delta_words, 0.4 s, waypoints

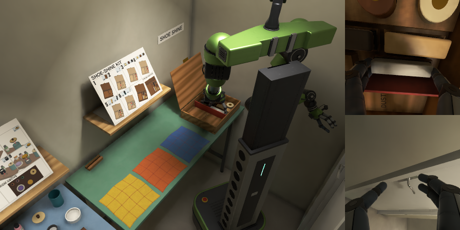R 957 1148 1209, 51 29 -81, -12 -91 -40, 66, tips 0 -42 145, 12 41 147, -12 41 146. L 353 1355 1621, 0 100 0, 80 -1 -60, 121, tips 0 68 146, 12 -69 147, -12 -70 147. Base. Camera 2240, 0 66 75, 100 0 0

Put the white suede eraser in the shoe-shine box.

R left 1 tipaway 0t500499500i500499499m500500500 L down 4 tipaway 0 close 14t500487503i500511503m500510503 B500500500
